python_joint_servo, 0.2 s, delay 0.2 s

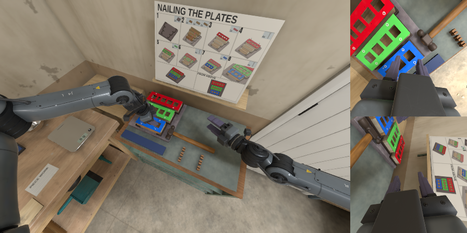R joints 90 64 -123 125 17 -17 -14, 525 -119 231, 70 66 -26, 19 18 97, 50. L joints 100 41 -109 99 -59 5 79, 549 170 154, 17 -25 -95, -93 -36 -8, 44. Torso joints 389. Base. Head 8 58. Camera 228 10 728, 53 7 -85, 14 -99 0
right.servo_j([1.575, 1.116, -2.144, 2.182, 0.293, -0.293, -0.253])
right.gripper.move(0.050)
left.servo_j([1.746, 0.723, -1.905, 1.724, -1.025, 0.083, 1.376])
left.gripper.move(0.044)
torso.move(0.389)
base.move(0.000, 0.000, 0.000)
head.move(0.139, 1.011)

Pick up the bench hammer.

right.servo_j([1.574, 1.115, -2.144, 2.181, 0.293, -0.291, -0.253])
left.servo_j([1.809, 0.478, -1.970, 1.543, -1.164, 0.245, 1.201])
